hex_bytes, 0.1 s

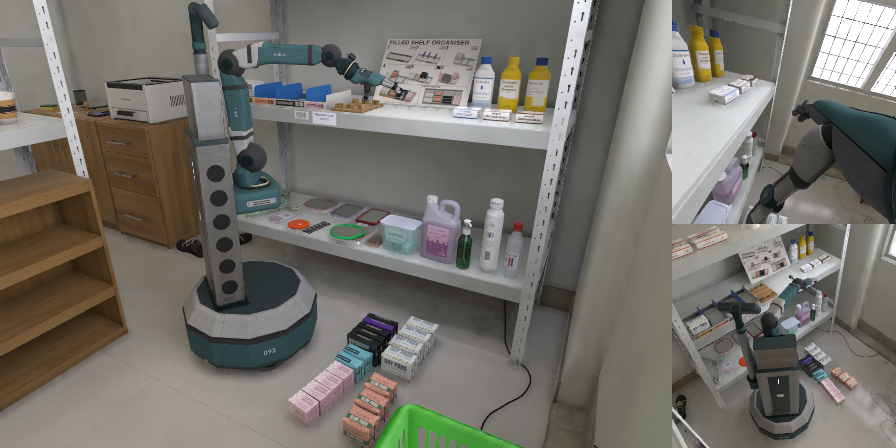R 165 233 1620, 44 85 31, 76 -16 -63, 96, tips 15 -33 109, 21 127 110, 4 127 111. Base. Camera 1253, 0 40 92, 100 1 0

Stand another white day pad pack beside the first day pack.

6DA7DE9857F87E5807000800800800800800800800800800800800800
